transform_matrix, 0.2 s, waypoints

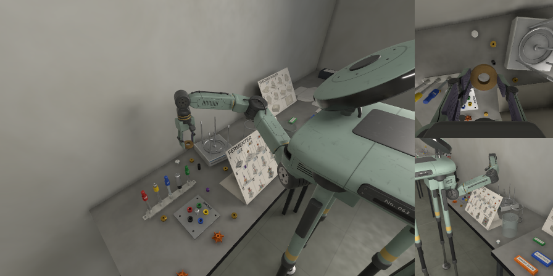R 734 167 226, 0 0 -100, -11 -99 0, 53. Base. Camera 45 580 862, 62 -49 -61, -65 -76 -4
matrix: 0.994 -0.111 0.000 0.734 -0.111 -0.994 0.003 0.167 -0.001 -0.003 -1.000 0.226; gripper: 0.053
base: 0.000 0.000 0.000

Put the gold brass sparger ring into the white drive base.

matrix: 0.994 -0.111 0.002 0.733 -0.111 -0.994 0.002 0.167 0.001 -0.003 -1.000 0.227; gripper: 0.042
base: 0.019 -0.015 0.018
